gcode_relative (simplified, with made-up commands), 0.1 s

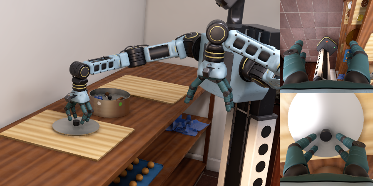R 589 -312 826, 0 0 -100, 55 -83 0, 47, tips 19 -32 131, 19 32 131, -19 32 131, -19 -32 131. L 402 348 1107, -1 0 -100, 63 -78 0, 112, tips 19 66 131, 19 -66 131, -19 -66 131, -19 66 131. Base. Camera 1209 1389 1536, -45 -84 -30, -89 45 6

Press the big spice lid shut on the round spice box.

T1 G91 G1 X-0.5 Y0.1 Z-1.5 A0.0 B0.0 C0.0 S47.1
